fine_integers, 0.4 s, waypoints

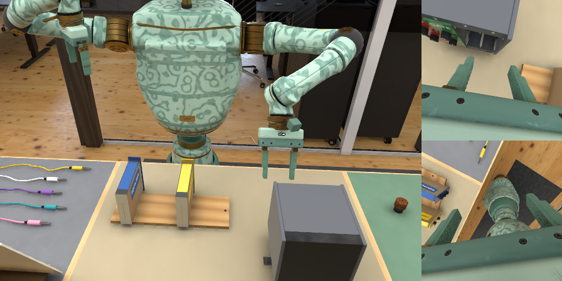R 296 -305 355, 1 -1 -100, -76 -64 0, 110. L 565 283 175, 51 0 -86, -1 -100 0, 58. Base. Camera 1268 130 757, -82 -3 -56, -4 100 1
29620,-30527,35501,28443,-13227,125,11000,56459,28329,17512,-30295,219,-8273,5840,0,0,0

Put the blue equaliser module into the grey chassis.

29761,-30560,35426,28445,-13229,102,11000,52378,13510,17262,-30344,238,-8205,5840,-15,2,4
